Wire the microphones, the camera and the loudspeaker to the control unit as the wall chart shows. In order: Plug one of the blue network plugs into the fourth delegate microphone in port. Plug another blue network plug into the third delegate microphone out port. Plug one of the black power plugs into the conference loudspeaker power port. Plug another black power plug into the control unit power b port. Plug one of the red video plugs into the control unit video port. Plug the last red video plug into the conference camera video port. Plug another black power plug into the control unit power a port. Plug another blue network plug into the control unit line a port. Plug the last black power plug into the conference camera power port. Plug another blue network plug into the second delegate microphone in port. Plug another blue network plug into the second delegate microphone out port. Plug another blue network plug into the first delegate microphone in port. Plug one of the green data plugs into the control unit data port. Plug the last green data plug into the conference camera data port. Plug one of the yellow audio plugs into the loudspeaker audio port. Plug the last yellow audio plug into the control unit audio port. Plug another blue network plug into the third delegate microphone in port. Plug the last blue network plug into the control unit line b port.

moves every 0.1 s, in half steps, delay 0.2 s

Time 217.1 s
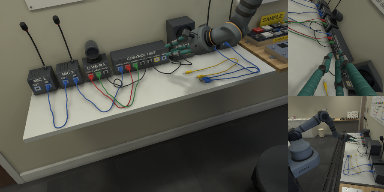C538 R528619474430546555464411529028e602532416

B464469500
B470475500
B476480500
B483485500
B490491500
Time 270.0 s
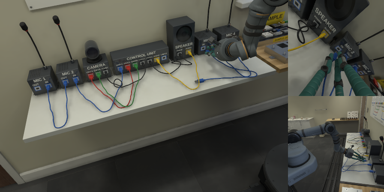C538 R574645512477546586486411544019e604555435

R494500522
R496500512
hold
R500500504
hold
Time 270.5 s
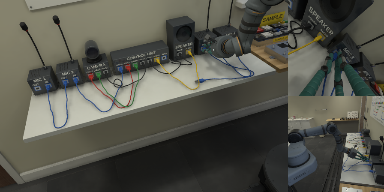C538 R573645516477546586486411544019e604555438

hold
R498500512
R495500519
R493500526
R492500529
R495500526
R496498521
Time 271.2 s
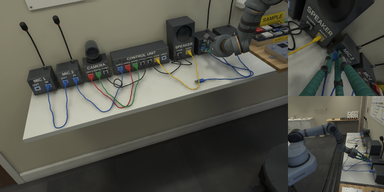C538 R572645518477547585485412545019e603555439

R497498510
R500498500
R501498497
hold
hold
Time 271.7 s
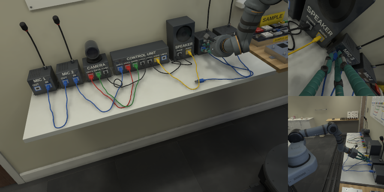C538 R572645518477546585486411544019e604555439

R502498499500500500510
R501498497500500500508
hold
hold
hold
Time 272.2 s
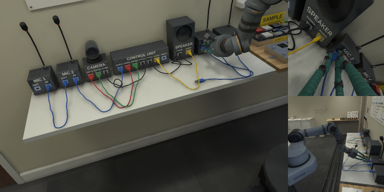C538 R573645517476546585486411544027e604555439

hold
R503478486500498500500
R506458472502494499500
R505460457503482501500
R503476449500472500500
R501486448500466500500
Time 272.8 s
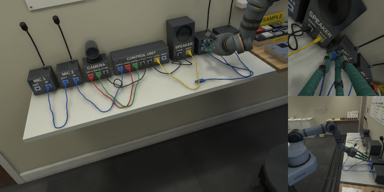C538 R573639513473546585484411543027e607548436

R501490448500464500500
R500492446500464500500
R498492447500462500500
R498496447500462500500
R500498446498464501500
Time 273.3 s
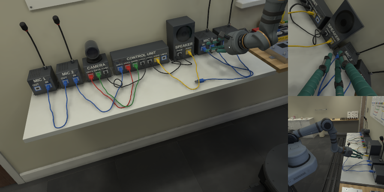C538 R574635497446546570470411535027e619543437

R500500446498464501500
R499502444500462500500
R500506446500462500500
R500508446498462501500
R500512446498462501500
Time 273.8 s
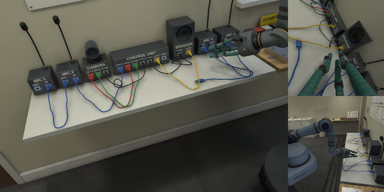C538 R573635484427546551461411525027e630542444

R500512446498462501500
R500514446500462500500
R498518447500464500500
R495526450498466501500
R491532456498468501500
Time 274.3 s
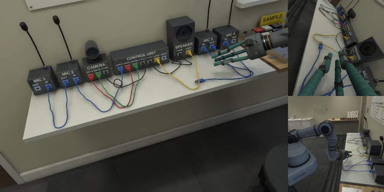C538 R573638469414546523455411511027e637546451

R489538472500480500500
R487538488500492500500
R490524496
Re484504547
hold
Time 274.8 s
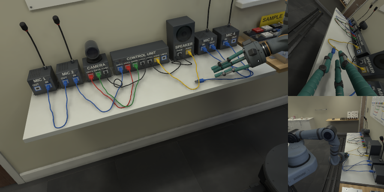C538 R570647461411545507455411503027e637554454

Re488496546
hold
hold
R481506501500490500500
R462510502500482500500e468510523
R451514502499478498500
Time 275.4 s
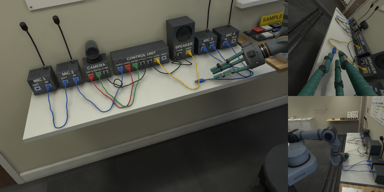C538 R570647461411545506455411503027e635555455

R452518504499478498500
R463520500500484500500
R478524500500492500500
R489518500
hold
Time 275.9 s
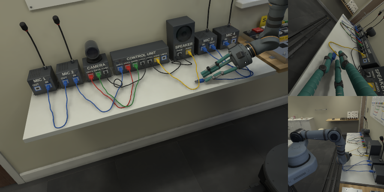C538 R559652462412546490455411495027e626560460

hold
hold
hold
R500502500500500500482
hold
R501500502
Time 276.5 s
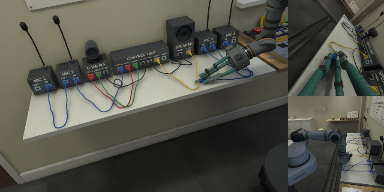C538 R558653462412545489455411495026e626561460

R501500502
hold
R504498500
R518486502
R536474505
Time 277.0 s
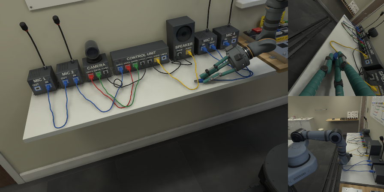C538 R559653462412546489455411495019e627561460

R552466507500504500500
R552460512500510500500
R517448515500520500500
R479438517501530502500e483440453
R459436516501534502500e466440436
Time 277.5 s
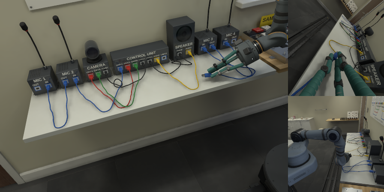C538 R569645464411546496454411498018e635550460

R455436516501536502500
R455444518501538502500
R454454518501538502500
R453466517501538502500
R453474517500538500500
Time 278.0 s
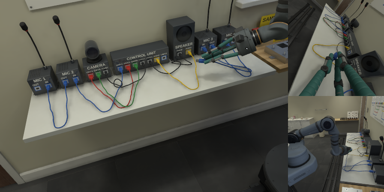C538 R558629469414546524456411512018e624535442

R455482518500538500500
R455492518500538500500
R455500516501538502500
R452506515501538502500
R454514514500538500500
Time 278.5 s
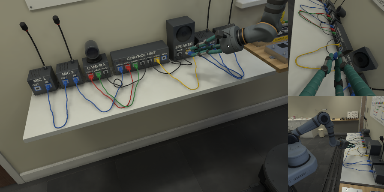C538 R546624474427546551462411526019e610533424

R455522516500540500500
R455532516500538500500
R455540516500538500500
R453546517500538500500
R453550517500536500500
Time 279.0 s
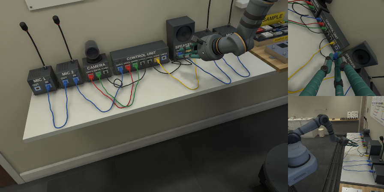C538 R534630479450546573474411538019e593544412

R456552520500532500500
R460550524500528500500
R469542532498518501500
R480530532498506501500
R491514521
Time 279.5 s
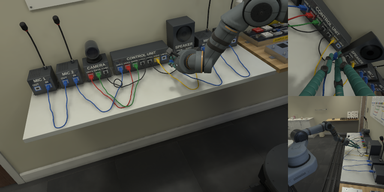C538 R522643486476546586487411544019e577564412

R497502508501498502500
R500500500
hold
hold
hold
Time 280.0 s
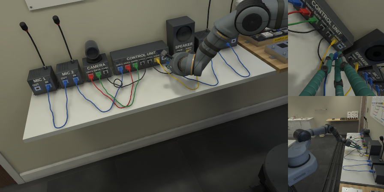C538 R521645488476545586488411544019e577567414

hold
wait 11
R492500523500496500500
R485500545499494498500
R488500550499494498500
R488500541
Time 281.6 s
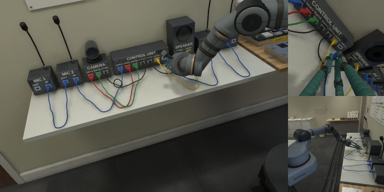C538 R520645492475545586487411543019e576567418

R490498530
R494498522
R496500512
R497500510
hold
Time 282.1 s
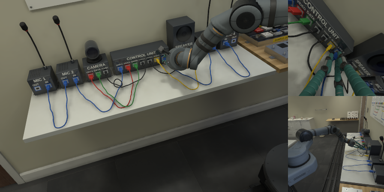C538 R518645500473546585485411543019e576568423

hold
R498500505
R496500512
R495500519
R493500526
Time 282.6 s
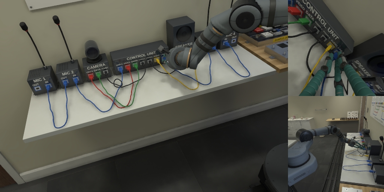C538 R518645500473546585485411543019e576569424

R490500530
R490500530
R493498520
R496498510
R500498500
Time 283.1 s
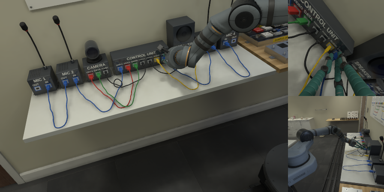C538 R518645502474547584485412544019e576569425

R499498498
R499498498
hold
hold
hold
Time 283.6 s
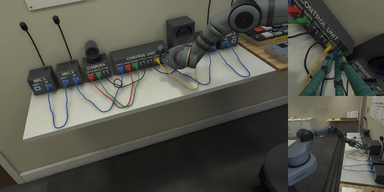C538 R518645502473546585485411544019e576569424

hold
R499498498501500502510
R499498498501500502508
hold
hold
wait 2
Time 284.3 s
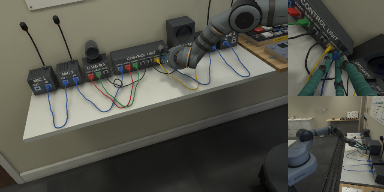C538 R517645501473545585486411543027e576569424

R504484490
R507464480
R510446466
R513440458
R512442454
R513448458
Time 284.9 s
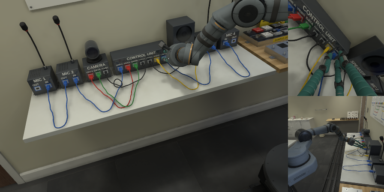C538 R519635495472545584486411543027e578558418

R511460468
R508470477
R504486490
hold
R500500500
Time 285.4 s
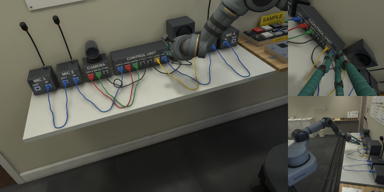C538 R522625487472545585486411543027e580548412

hold
hold
hold
R504480483500500500540
R509460468500500500540
R513448456500500500540
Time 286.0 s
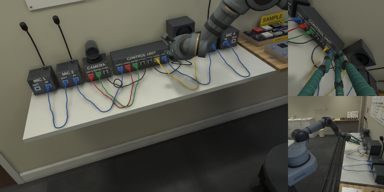C538 R522625487473546585486411543027e581546411

R514448460499500498540
R511454463499500498540
R510464472500502500540
R506480483502502499533
hold
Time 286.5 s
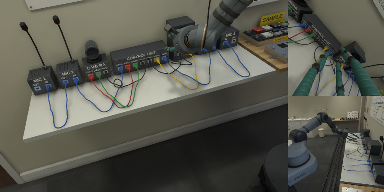C538 R525612476472546584485411544062e586535403

R498500501
hold
hold
hold
hold
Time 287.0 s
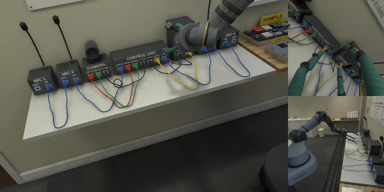C538 R525610475473545585485411543090e586534403

hold
hold
hold
hold
hold
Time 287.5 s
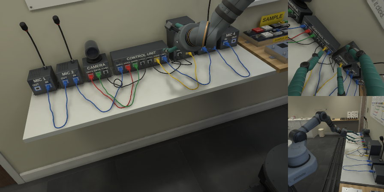C538 R525610475473545585485411543090e586534403

hold
hold
hold
hold
hold
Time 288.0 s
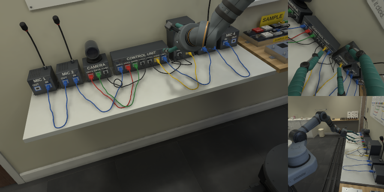C538 R525610475473545585485411543090e586534403

done
